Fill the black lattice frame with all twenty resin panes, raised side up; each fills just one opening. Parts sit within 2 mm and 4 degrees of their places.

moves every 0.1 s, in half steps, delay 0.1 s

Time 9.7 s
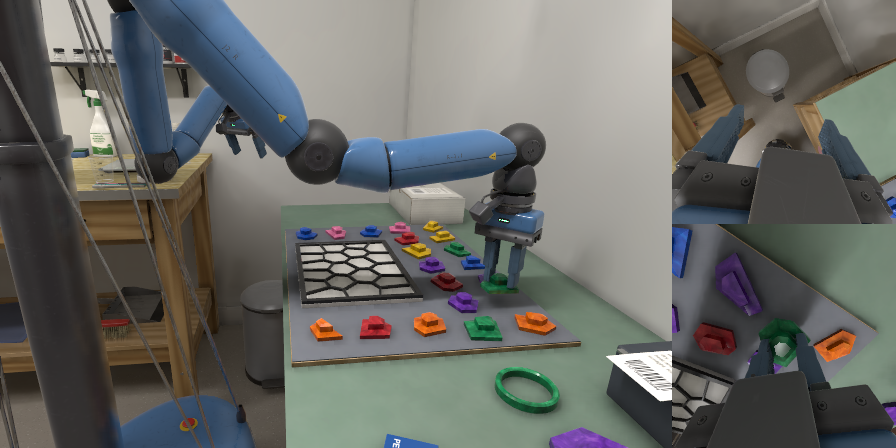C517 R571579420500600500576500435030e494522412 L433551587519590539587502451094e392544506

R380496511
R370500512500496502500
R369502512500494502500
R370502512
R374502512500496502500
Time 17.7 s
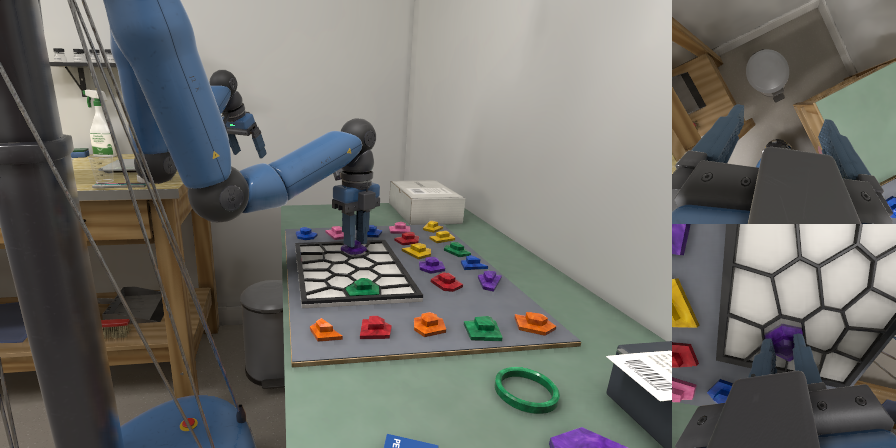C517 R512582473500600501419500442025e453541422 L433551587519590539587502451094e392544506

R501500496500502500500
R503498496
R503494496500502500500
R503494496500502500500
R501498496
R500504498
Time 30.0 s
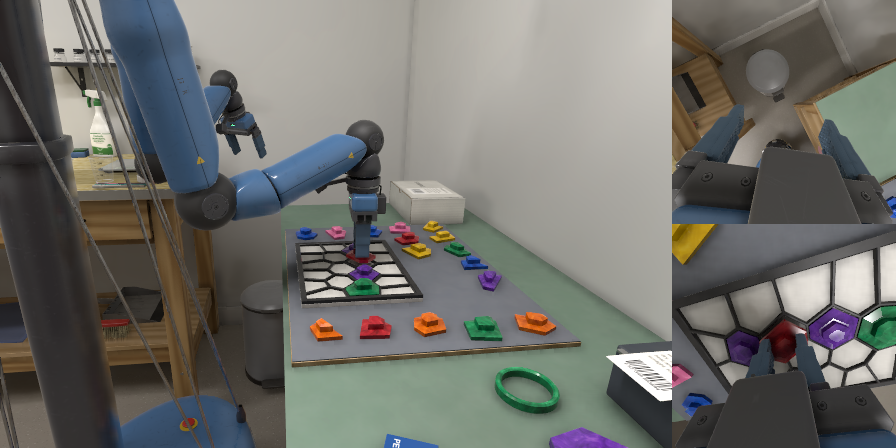C517 R514582458500600500505500400029e449542416 L433551587519590539587502451094e392544506

hold
hold
R500502502
R500504502
R500506500
R500508500
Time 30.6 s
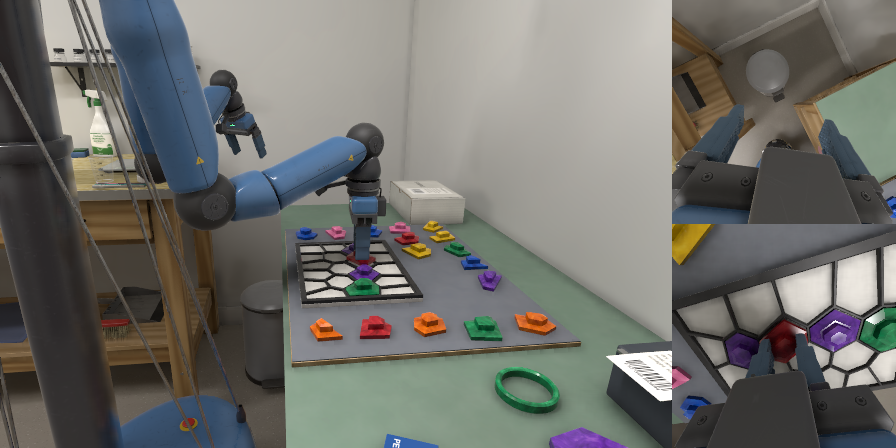C517 R515583458500600501505501400029e449542415 L433551587519590539587502451094e392544506

R500510500
R500508500500500500510
hold
hold
R500500500
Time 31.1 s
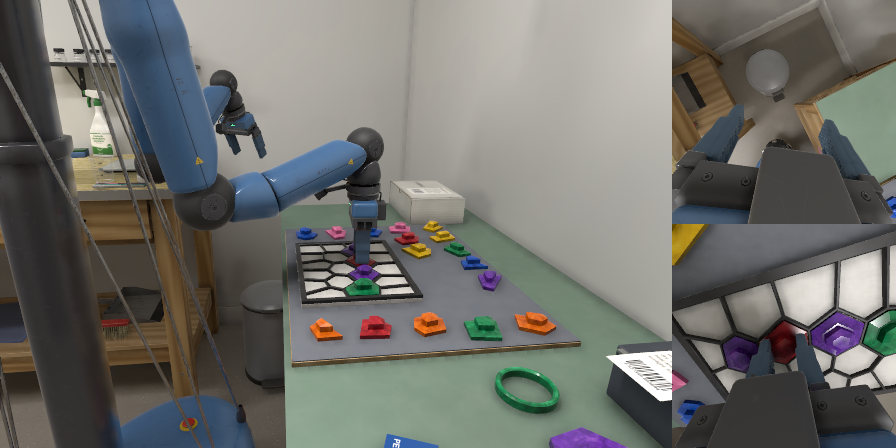C517 R515585458500600500505500400035e449542415 L433551587519590539587502451094e392544506

hold
hold
R500486500
R502472500
R510472501
R522482501
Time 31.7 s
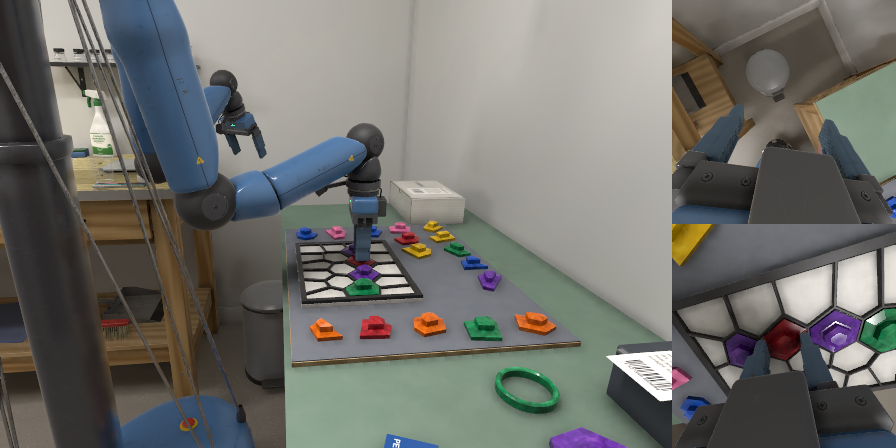C517 R515582458500600501505501400039e449542416 L433551587519590539587502451094e392544506

R542492501500498500500
R565496502500496500500
R589498505498496500500
R610500507498494500500
R616500508500494500500
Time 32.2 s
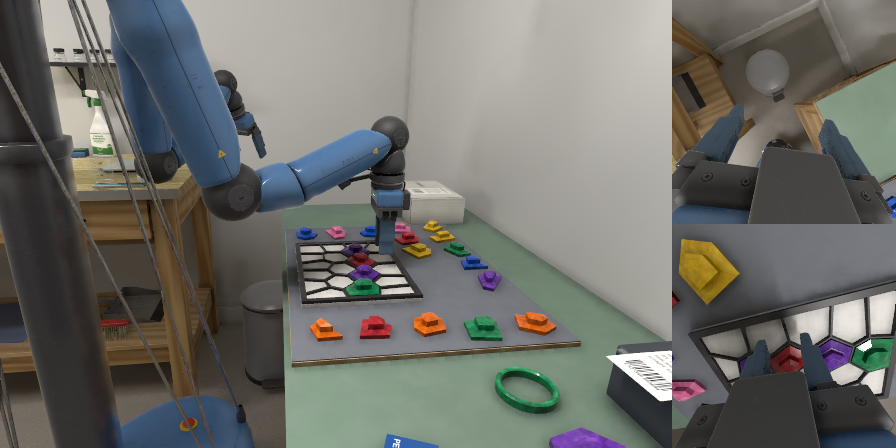C517 R529580459500600500507500400039e461539421 L433551587519590539587502451094e392544506

R618498508502496498500
R618498506500496498500
R614498506500494498500
R596498506
R575500505500496498500
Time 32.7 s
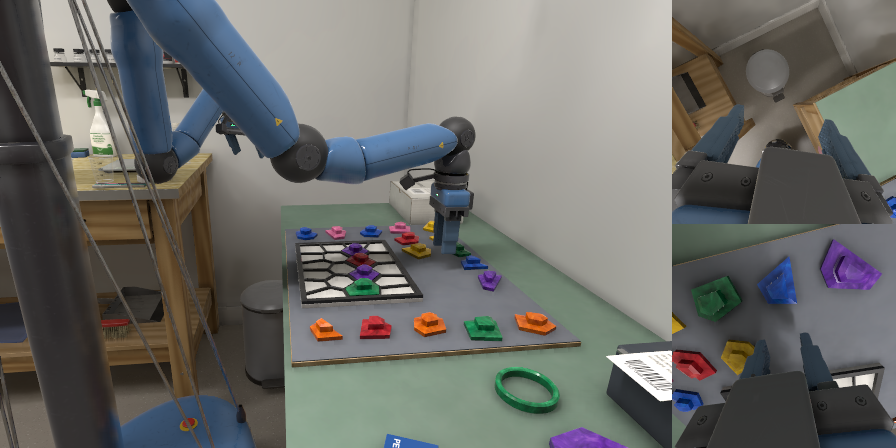C517 R561580460499600500512500401039e488523429 L433551587519590539587502451094e392544506

R551506504
R531512502
R512510501
hold
hold
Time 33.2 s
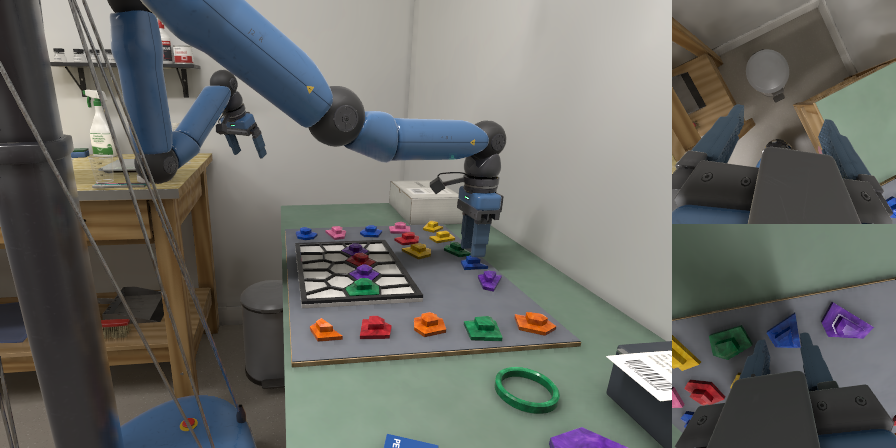C517 R574582461500600500514500401039e501510432 L433551587519590539587502451094e392544506

R500512500
R500522502502498500500
R500524502
R500518500500500500461
R500510500
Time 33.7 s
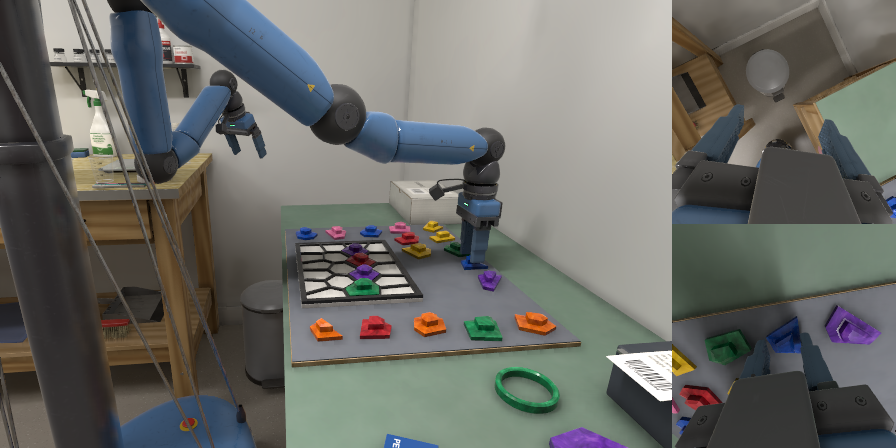C517 R574586461500600500515500401039e501509432 L433551587519590539587502451094e392544506

R500502500
hold
hold
hold
R500498500
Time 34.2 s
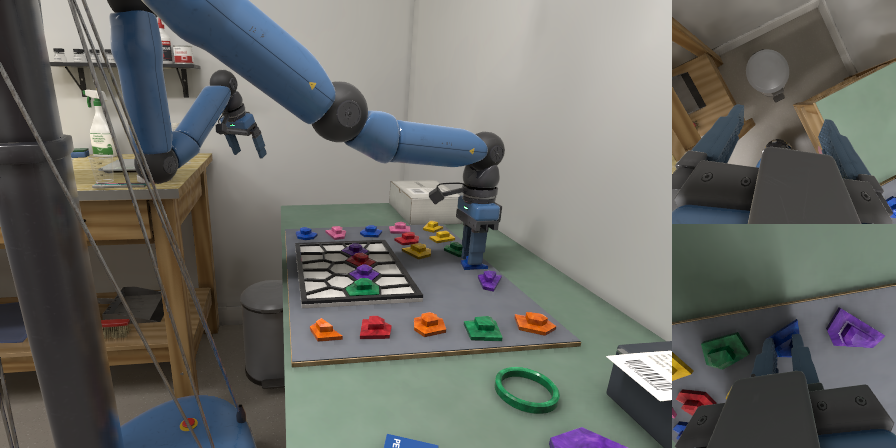C517 R574587461500600500515500401021e502509433 L433551587519590539587502451094e392544506

R500488500
R498478498
R487470496500508500500
R470466490500516500500
R445472481500530500500
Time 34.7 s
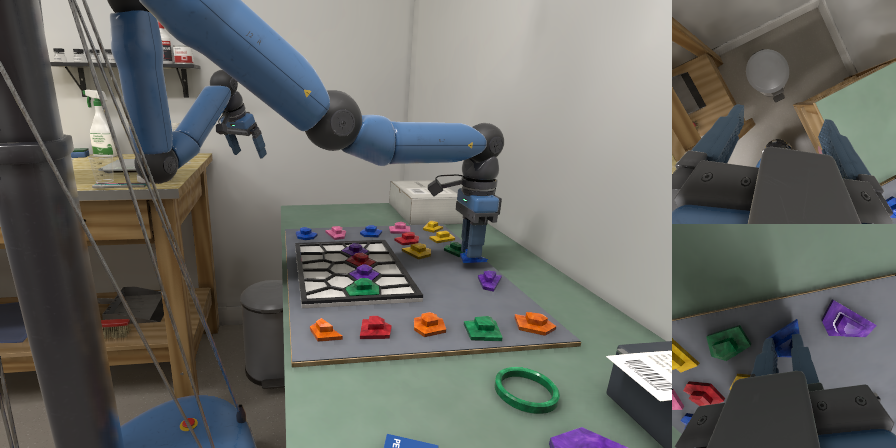C517 R572582461500600500510500401021e499512432 L433551587519590539587502451094e392544506

R424480471500542500500
R401490462500554502500
R384496456500564502500
R375500453500568502500
R375502451500570502500
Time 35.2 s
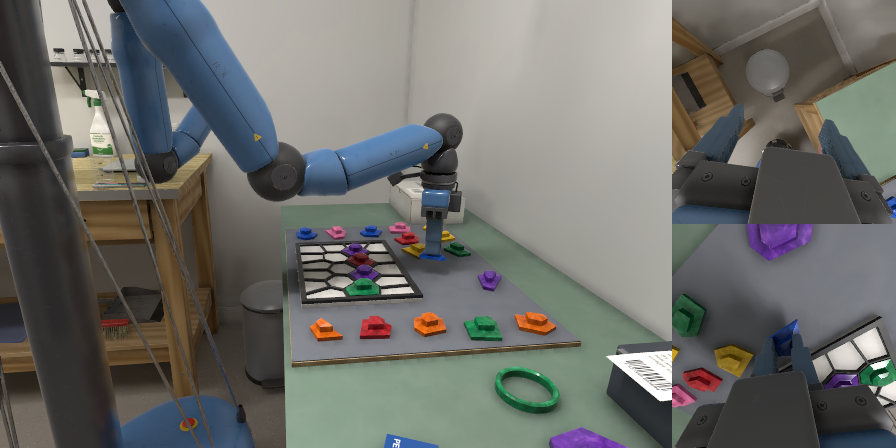C517 R547578451501600501464501407021e477532423 L433551587519590539587502451094e392544506

R375502451500570502500
R375502453500570502500
R373502453500570502500
R375502453500570502500
R386500458500564502500
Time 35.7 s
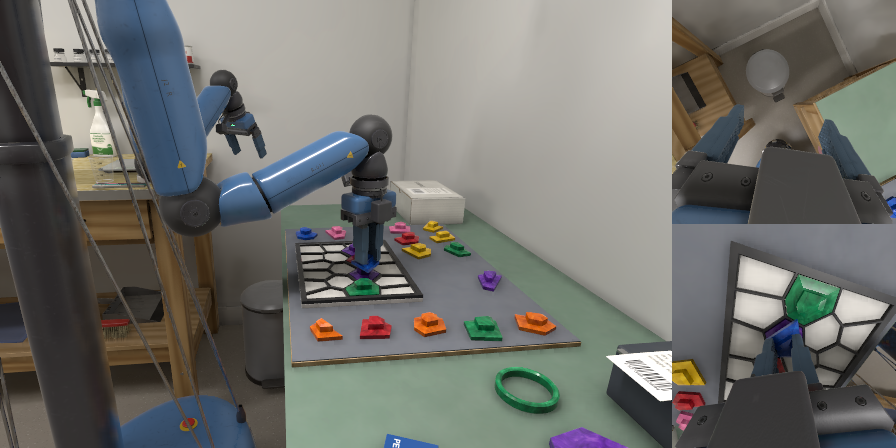C517 R513578438501600501414501448021e445543410 L433551587519590539587502451094e392544506

R401500462500556502500
R428506471500542502500
R455510481500526502500
R479516493498512502500
R492524499
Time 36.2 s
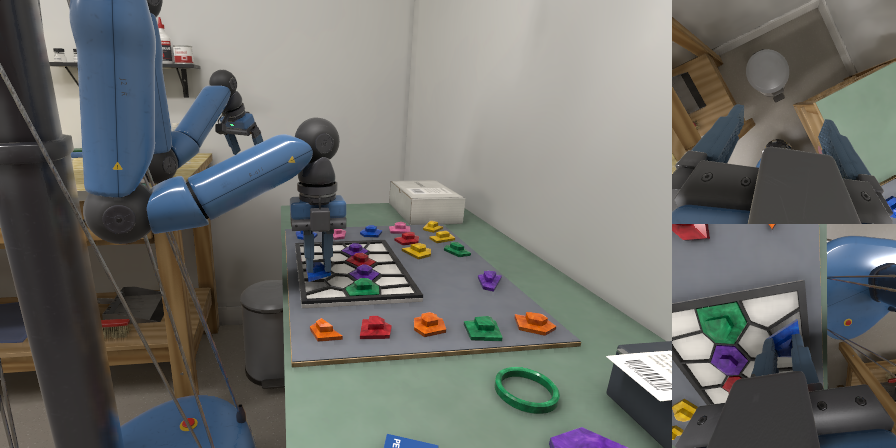C517 R493579430500600501401500486021e422543401 L433551587519590539587502451094e392544506

R498518500500500500500
hold
hold
hold
hold
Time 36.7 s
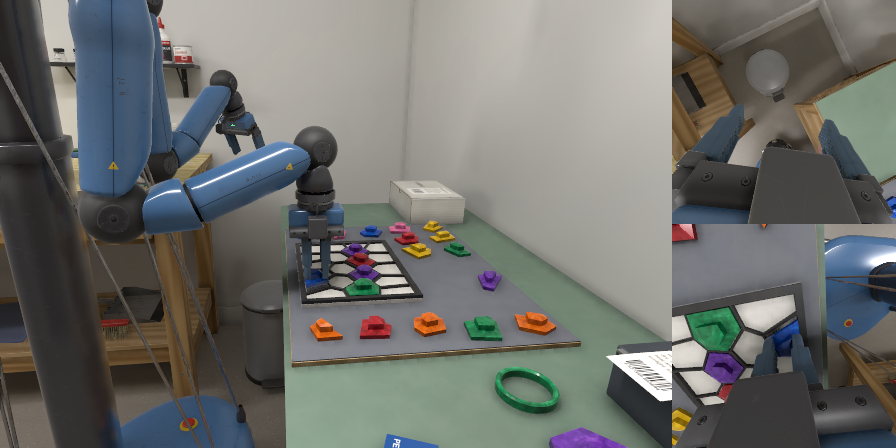C517 R492582430500600501401500486021e420543400 L433551587519590539587502451094e392544506

R502502500
R502506500
R502508500
R500508498
R498508498
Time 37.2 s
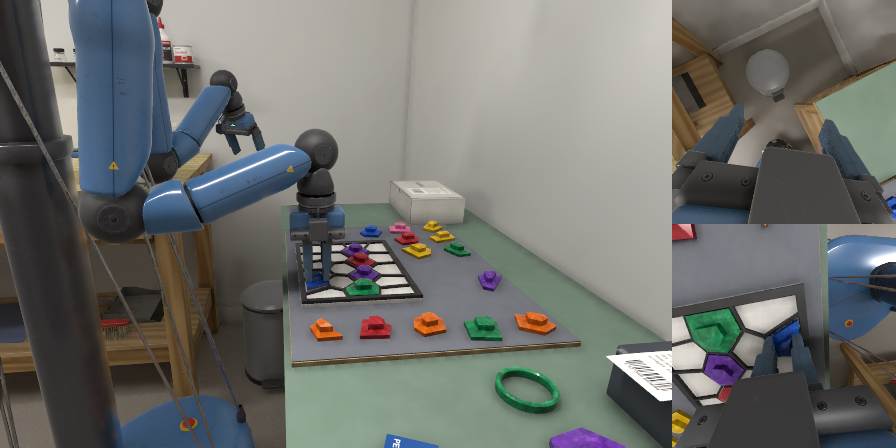C517 R493584430500600501401500486021e420543400 L433551587519590539587502451094e392544506

R498508500500500500510
R500506500
hold
hold
hold
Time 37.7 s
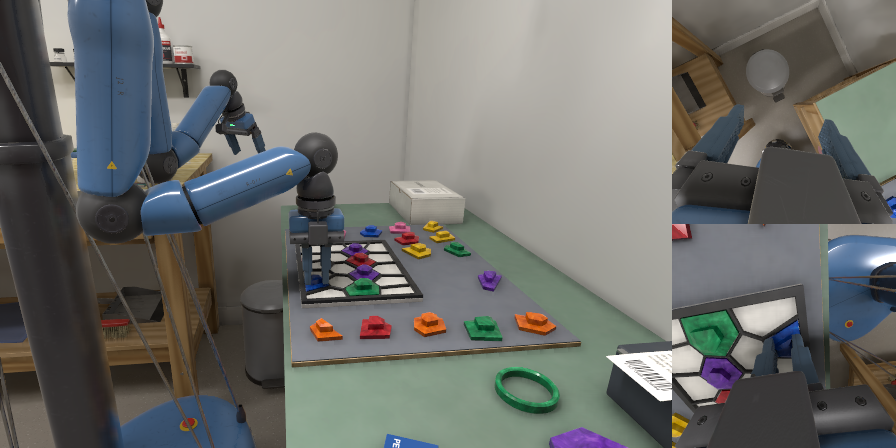C517 R492585430500600500401500486023e420543400 L433551587519590539587502451094e392544506

hold
hold
hold
R500484500
R502472500500500500514
R511474493500496500500
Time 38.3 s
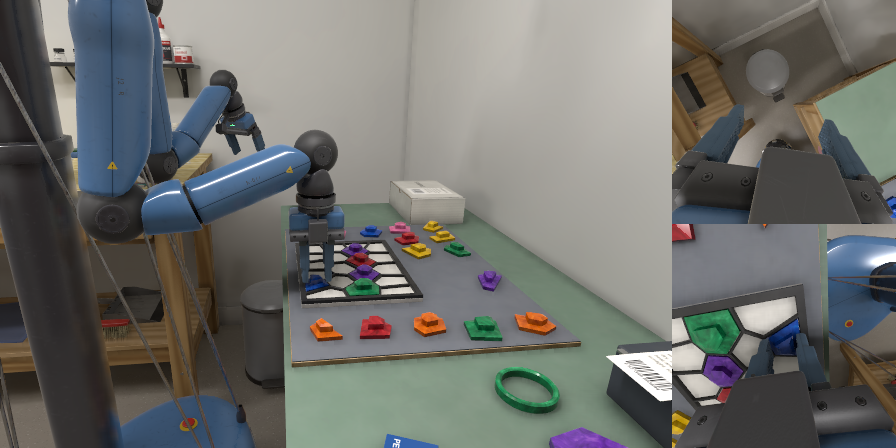C517 R493583430500600501401500486031e420543400 L433551587519590539587502451094e392544506

R526482483500492500500
R548490468500488500500
R571498453500482500500
R589500441500476500500
R601500433498472500500
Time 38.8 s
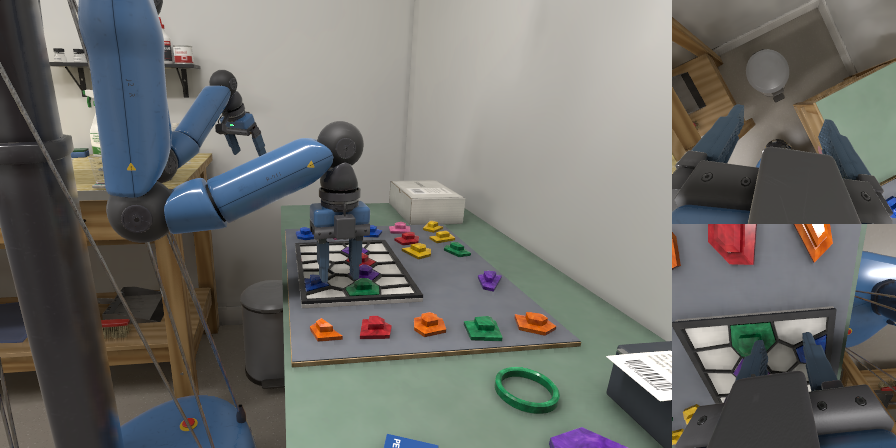C517 R505580422500600501403500475045e428544405 L433551587519590539587502451094e392544506

R606500430498470498500
R604500431498472498500
R593498436498474498500
R580500446500478500500
R558506463500484500500
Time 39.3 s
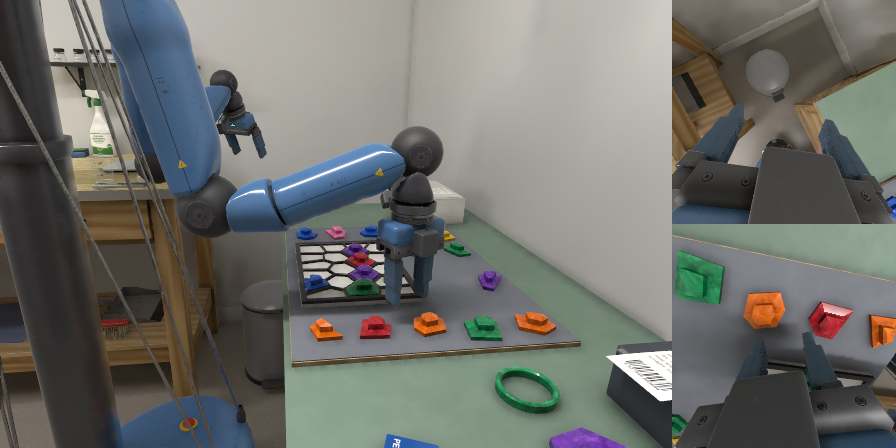C517 R532580404500600501413500451045e453542406 L433551587519590539587502451094e392544506

R535512477498490498500
R515510490
hold
hold
hold
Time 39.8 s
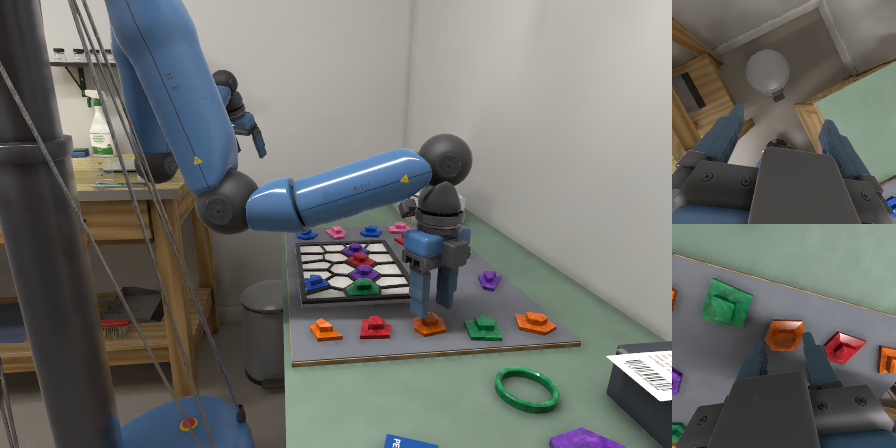C517 R539582399500600500416500445045e461540404 L433551587519590539587502451094e392544506

hold
R500512502500498500500
R500524502
R498524500
R498518500500500500460
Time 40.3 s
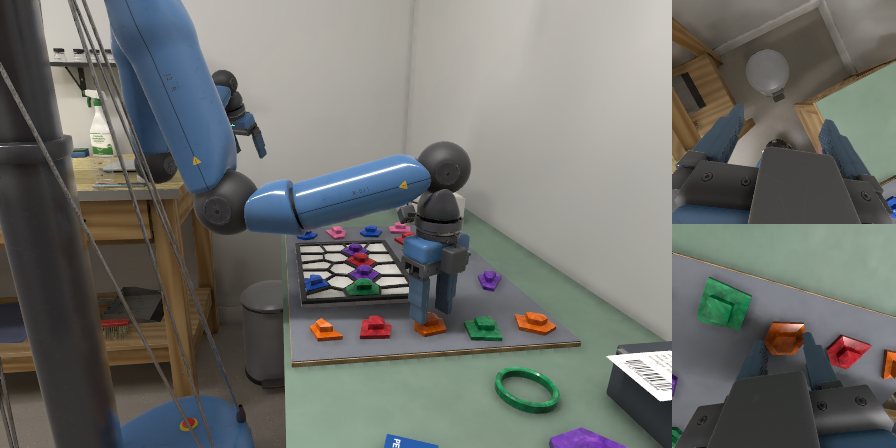C517 R539585399500600500417500445045e461540405 L433551587519590539587502451094e392544506

R500510500500500500460
R500502500500500500460
hold
R500500500500500500460
hold
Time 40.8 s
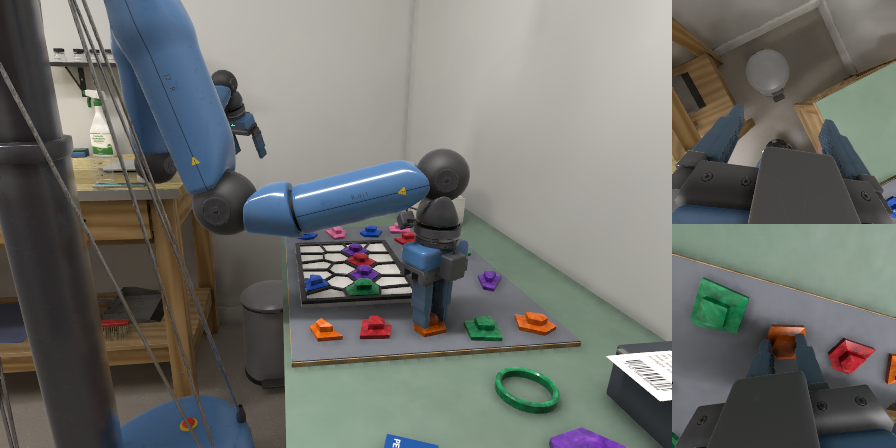C517 R539587399500600500417500445028e460540405 L433551587519590539587502451094e392544506

R500498500
R500490500
R498478500
R493468507500496500500
R484466518500492500500
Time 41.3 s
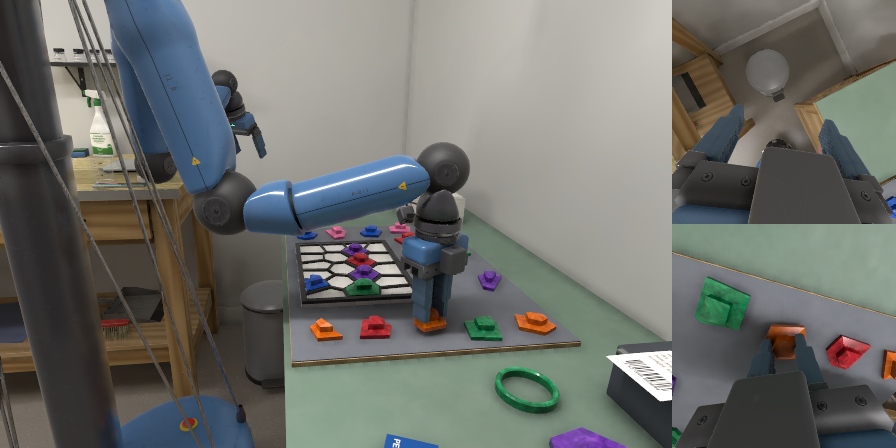C517 R539584400500600500417500444028e460540405 L433551587519590539587502451094e392544506

R468472534500486500500
R450480549500478500500
R430488567500468500500
R418496583502462502500
R412500589502460502500
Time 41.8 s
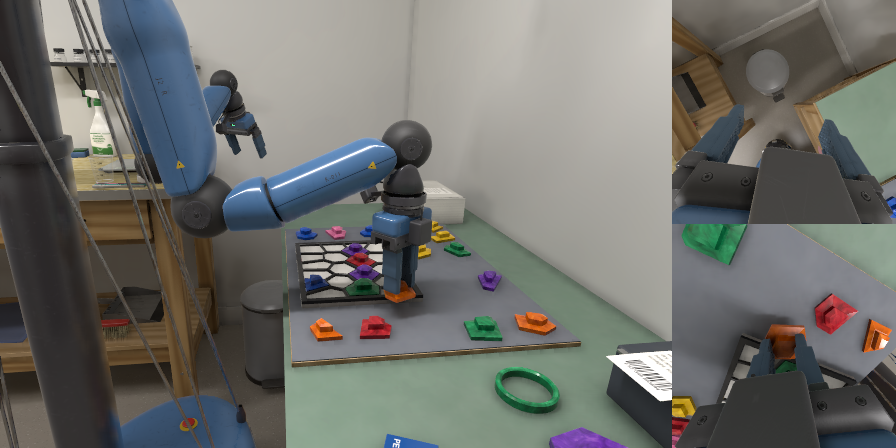C517 R525578413501600500431500428028e451543407 L433551587519590539587502451094e392544506

R414500587500462500500
R427500574500466500500
R443502557502474502500
R463506539502482502500
R477512523500490502500
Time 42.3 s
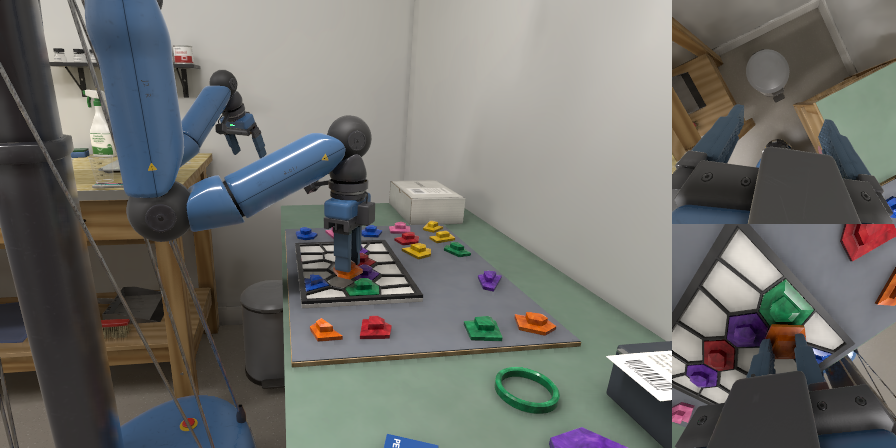C517 R506578433500600500456500410028e435544406 L433551587519590539587502451094e392544506

R489518511
R496522502500498500500
R500514500
hold
hold
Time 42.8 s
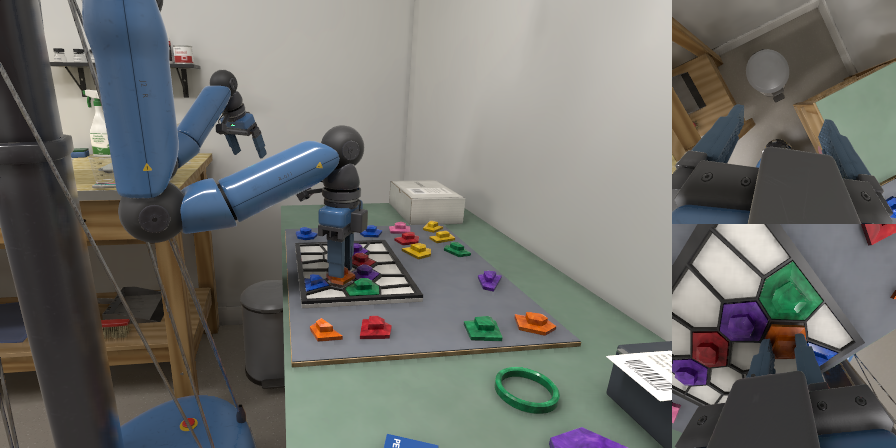C517 R504582435500600500459500409028e432544405 L433551587519590539587502451094e392544506

hold
R500502498
R500504498
R500508500
R500508500
R498508500
R500508500500500500510
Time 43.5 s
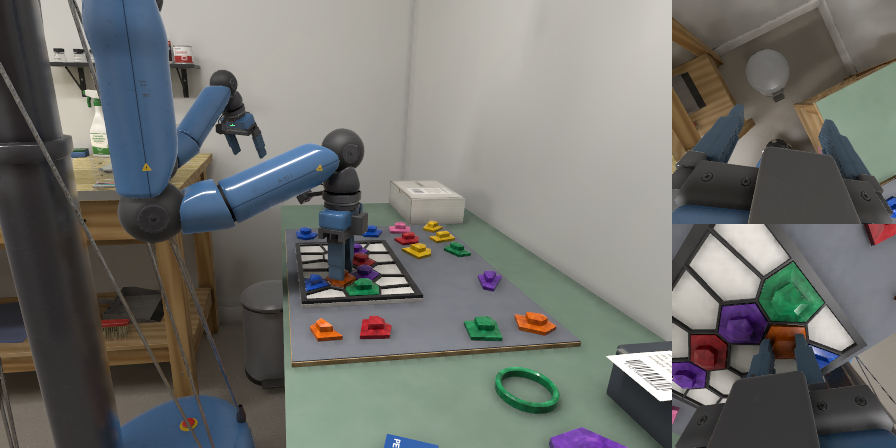C517 R504584435500600500459500409028e432544405 L433551587519590539587502451094e392544506

hold
R500500500
hold
R500500500
hold
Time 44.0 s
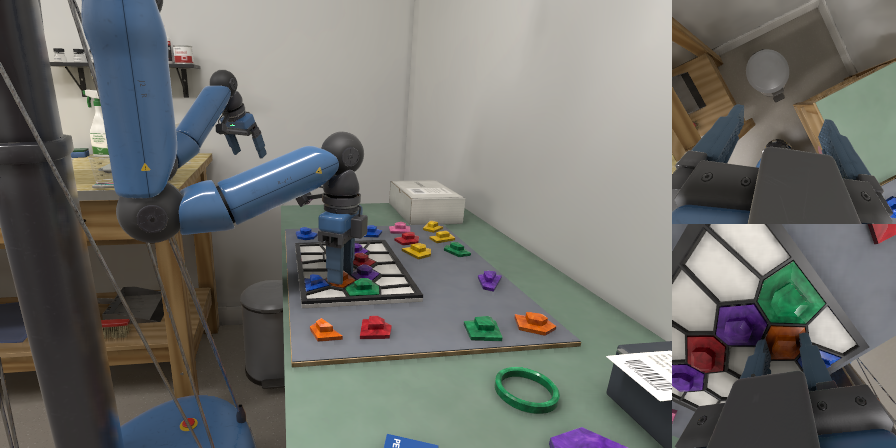C517 R504585435500600500459500409038e432544405 L433551587519590539587502451094e392544506

hold
R500484500
R502472498500500500506
R511474493500498500500
R524482483500494500500
R546492468500486500500
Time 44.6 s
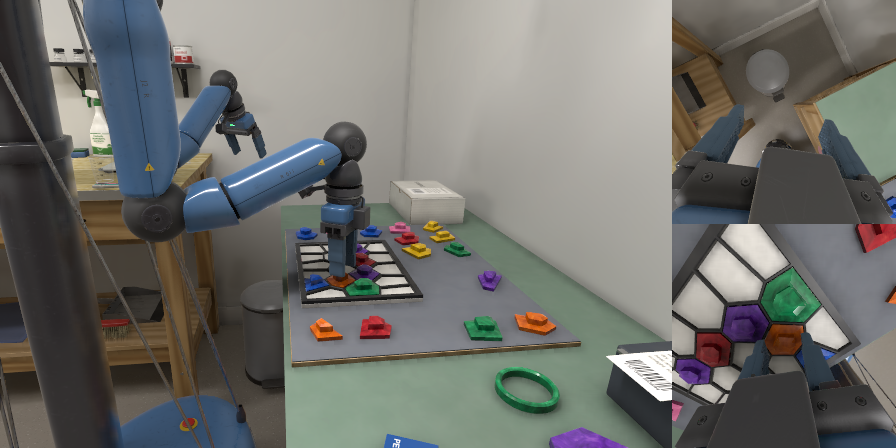C517 R505580434500600500460500408044e433544406 L433551587519590539587502451094e392544506

R571498455500478500500
R590500443500474500500
R601500433500472500500
R604500431500470500500
R602498431498468498500
